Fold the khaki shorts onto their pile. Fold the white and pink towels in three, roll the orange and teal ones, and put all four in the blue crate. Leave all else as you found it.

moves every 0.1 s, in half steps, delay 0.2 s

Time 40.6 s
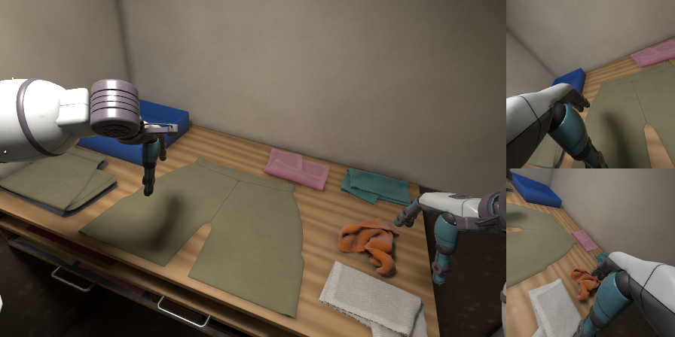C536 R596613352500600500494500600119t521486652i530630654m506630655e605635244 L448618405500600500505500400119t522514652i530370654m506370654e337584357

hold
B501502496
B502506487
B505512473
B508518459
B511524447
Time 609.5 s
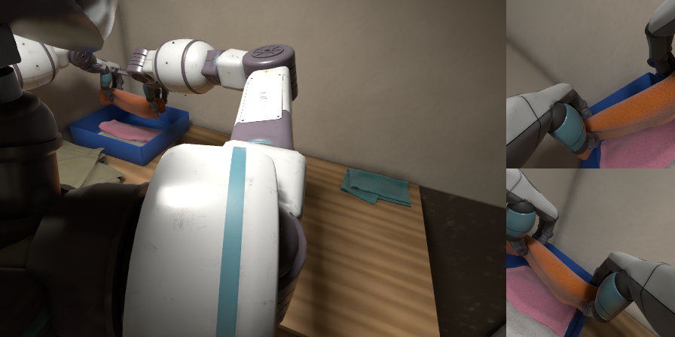C536 R420624518494598518513483598016t522537653i529573654m506574655e515555418 L375624535496598519476517404017t521465654i529427655m506427655e325574395

hold
R499502506 L499502506
R499504513 L501504512
R502506523503500500500 L501508522502500499500
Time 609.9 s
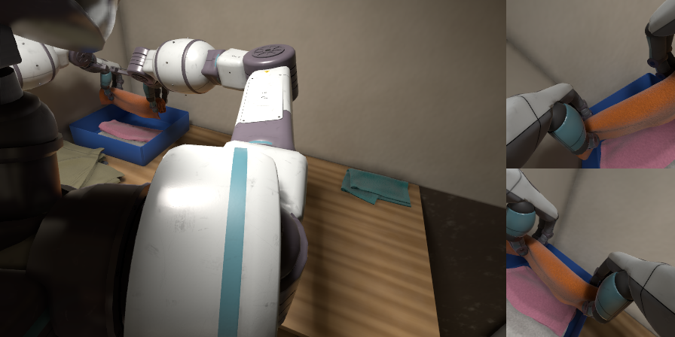C536 R420623517494598518513483598016t522537653i529573654m506574655e515555418 L375623535495598519476517405017t521465654i529427655m506427655e325574395

R503510532504500499500 L500512532504500499500
R502514538504500499500 L502516538504500499500
R502518540504498499500 L503518542504500499500
R504520541506498501500e478516503 L503520542506500498500
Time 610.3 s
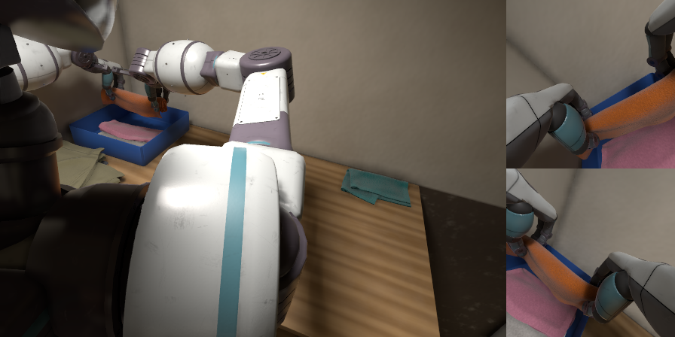C536 R420624522494598519513481597016t522537653i529573654m506574655e513557418 L375625540496598520476518405017t521465654i529427655m506427655e328576398

R504522541507500500500 L503522539507500500500
R505522538507500500500 L504522537507500500500
R504526534 L504524534
R506524533506500501500 L506526533504500499500
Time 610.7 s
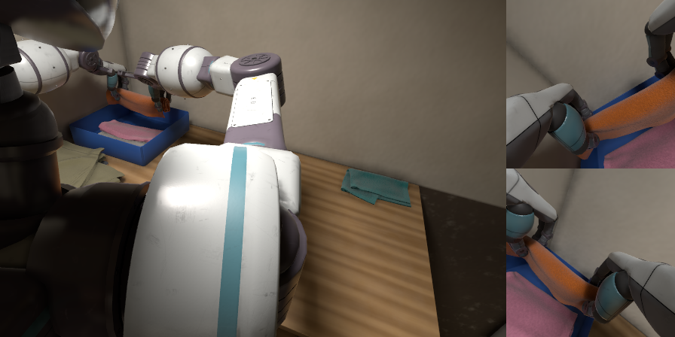C536 R421628531494597522512479597016t522537653i529573654m506574655e508561419 L376629548497597523476522405017t521465654i529427655m506427655e336578402

R506526533507500500500 L506528533507500500500
R506532530509500499500 L504534529507500500500
R505534528 L505534528506500498500
R506534525507500500500e480522499 L504532527506498498500
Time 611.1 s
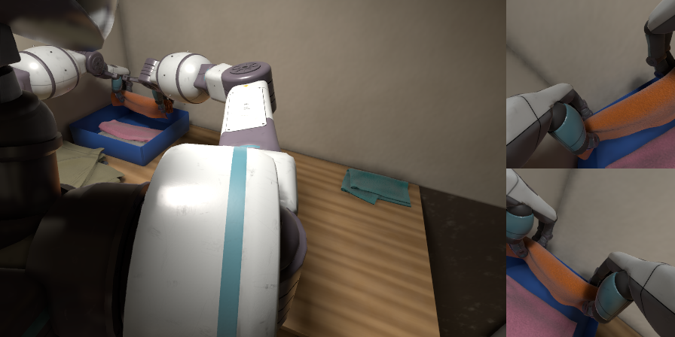C536 R422634538494597525512476596016t522538653i529574654m506574655e503566419 L377634556498596526476525406017t521465654i529427655m506427655e345582406

R505534521 L505536521
R505532514504500499500 L506534515503500500500
R504530509 L504528512
R502532506 L502528506503500500500
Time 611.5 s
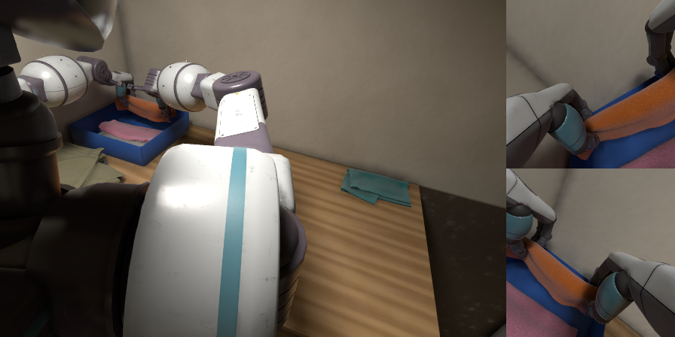C536 R423641544495596529512472595016t522538652i529574654m506574655e499572418 L378642561499596529476528407017t521465654i529427655m506427655e354586409

R502530506 L501530504
R502526503 L501528504
R501526502 L502526503
R500524500 L500524500
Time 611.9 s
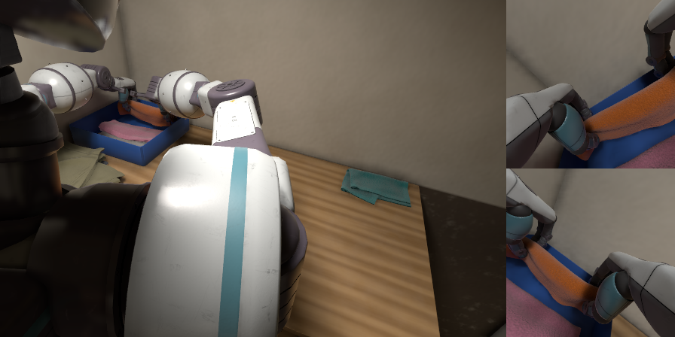C536 R424647545495595530512471595016t522538652i529574654m506574655e496576418 L379648563499595530476529407017t521465654i529427655m506427655e359589411

R499520498500500500500 L499522498
R499516496498500501500 L498518497498500501500
R497516492e497502500 L498516494497500502500
R497516492497500500500e496500501 L497514492497500502500e498498501
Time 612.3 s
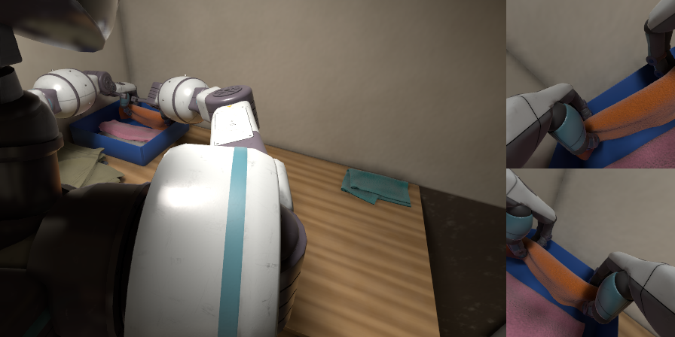C536 R424652546495595530512471595016t522538652i529574654m506574655e495580417 L379653563499595531476529407017t521465654i529427655m506427655e362592411

R497514492497500500500 L497514492496500501500e494498499
R496514491496500501500 L494514492496500501500e496500501
R496512491496500501500 L496514491496500501500
R497506492496500501500 L495506493496500501500
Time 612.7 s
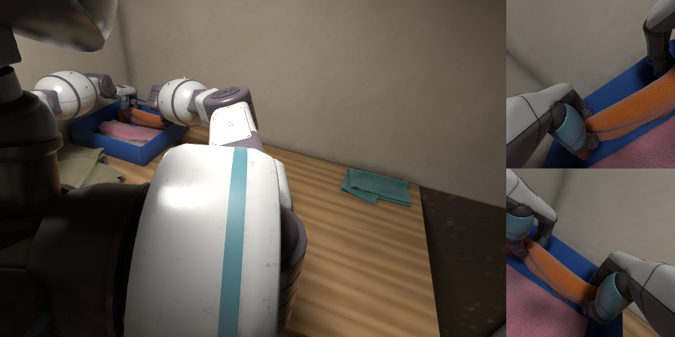C536 R423656544495596528512473595016t522538652i529574654m506574655e494581417 L378656562498596528476527407017t521465654i529427655m506427655e362592411

R497508492496500501500 L496508491496500501500
R498506494496500501500
R498502497 L498504497498500501500
R499500498
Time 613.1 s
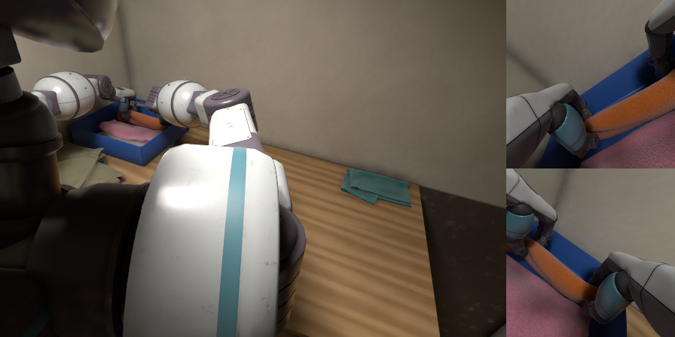C536 R423658542495597525512476596016t522538653i529574654m506574655e494581417 L377658560498597525476524406017t521465654i529427655m506427655e361592411

hold
hold
hold
hold
hold
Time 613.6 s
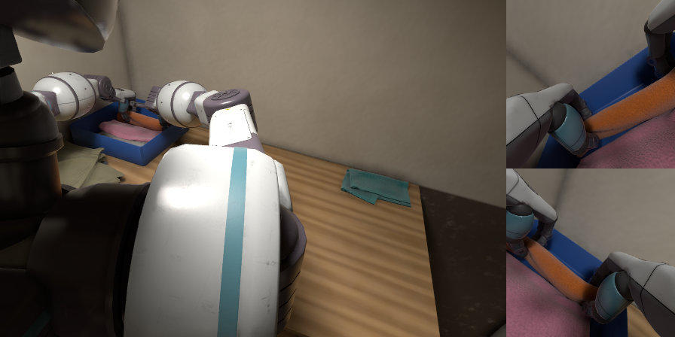C536 R422658542494597524513477597016t522538653i529574654m506574655e494582417 L377659559497597524476523406017t521465654i529427655m506427655e361592411

Le503510498
hold
Le504512499
R501500502
R502500503 L502500503
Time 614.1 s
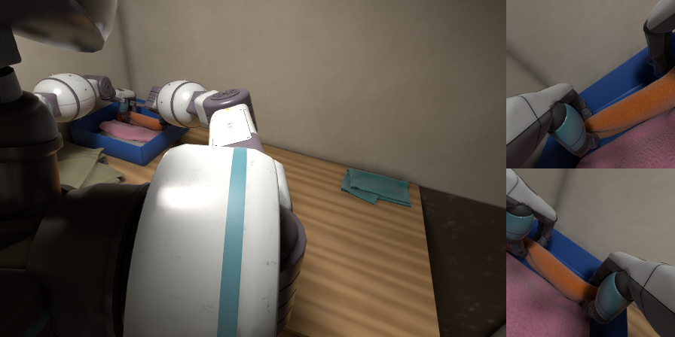C536 R422658542494597524513477597016t522538653i529574654m506574655e494582417 L377659559497597524476523406017t521465654i529427655m506427655e361594411

R503500508498500501500 L503500508498498501500
R504500512 L504500512
R506500513497500500500 L506500515498500501500
R505500511 L506500513
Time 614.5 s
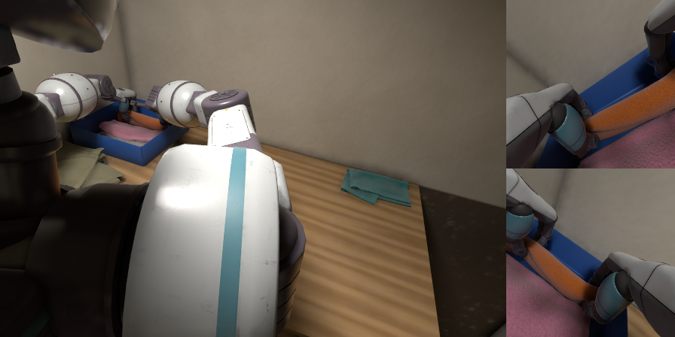C536 R423658542494597523513478597016t522538653i529574654m506574655e493582417 L377659560497597524476522406017t521465654i529427655m506427655e364594411

R504500509e493514497 L507500507498500501500
R502500506e498516497 Le533488509
L502502499
hold
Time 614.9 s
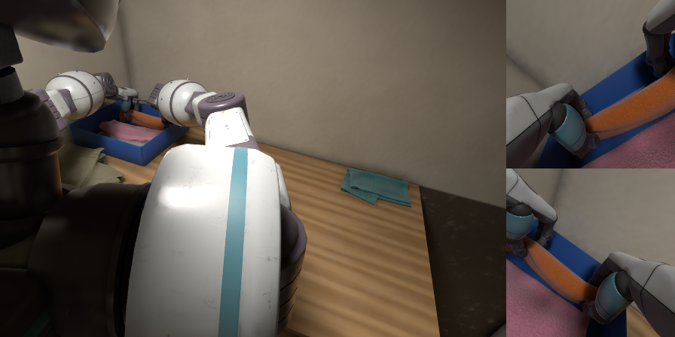C536 R424658545494597521513479597016t522538653i529574654m506574655e491584417 L379659562497597522476521405017t521465654i529427655m506427655e375591415

L497502500
R499502498
hold
hold
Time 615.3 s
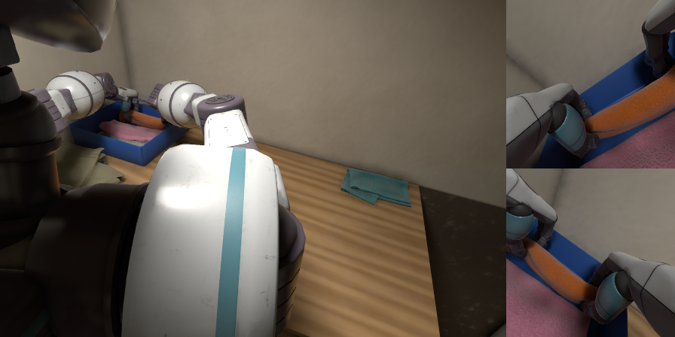C536 R423658545494597522512479597016t522538653i529573654m506574655e490585416 L378659562497597522476521405017t521465654i529427655m506427655e376590415

hold
hold
Rt500506499i500497499m500499499 Lt500498500i500500499m500500499
Rt499496500i501507501m499509500 Lt500505500i501491500m500490500
Rt499486501i501519501m500516500 Lt500513500i500481500m500485499
